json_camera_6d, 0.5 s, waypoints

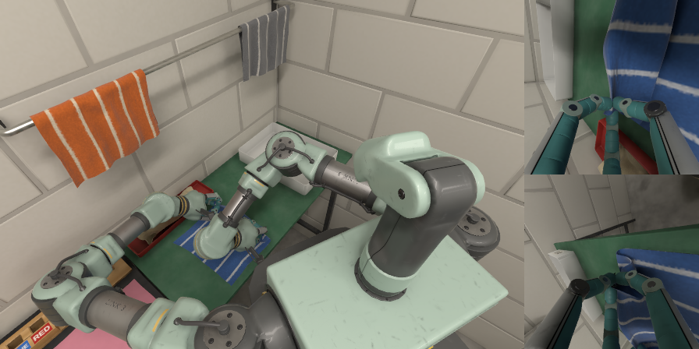R -5 179 885, 49 7 87, -84 32 44, 4, tips 0 -1 146, 8 10 146, -14 7 143. L -157 103 967, 54 6 84, 17 97 -18, 0, tips 0 10 144, 7 -2 142, -7 -3 142. Base. Camera 1625, -3 -70 -72
{"right": {"position": [-0.005, 0.179, 0.885], "rotation": [0.246, 0.947, -0.208, -0.839, 0.316, 0.444], "gripper": 0.004, "thumb": [0.000, -0.001, 0.146], "index": [0.008, 0.010, 0.146], "middle": [-0.014, 0.007, 0.143]}, "left": {"position": [-0.157, 0.103, 0.967], "rotation": [0.827, -0.243, -0.508, 0.174, 0.968, -0.180], "gripper": 0.000, "thumb": [0.000, 0.010, 0.144], "index": [0.007, -0.002, 0.142], "middle": [-0.007, -0.003, 0.142]}, "base": [0.000, 0.000, 0.000]}

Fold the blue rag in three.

{"right": {"position": [-0.004, 0.179, 0.887], "rotation": [0.252, 0.949, -0.188, -0.834, 0.311, 0.456], "gripper": 0.035, "thumb": [0.000, 0.028, 0.121], "index": [-0.028, -0.016, 0.111], "middle": [0.015, -0.009, 0.120]}, "left": {"position": [-0.155, 0.103, 0.970], "rotation": [0.817, -0.240, -0.525, 0.186, 0.970, -0.155], "gripper": 0.027, "thumb": [0.000, -0.015, 0.127], "index": [-0.021, 0.012, 0.117], "middle": [0.022, 0.012, 0.117]}, "base": [0.000, 0.000, 0.000]}
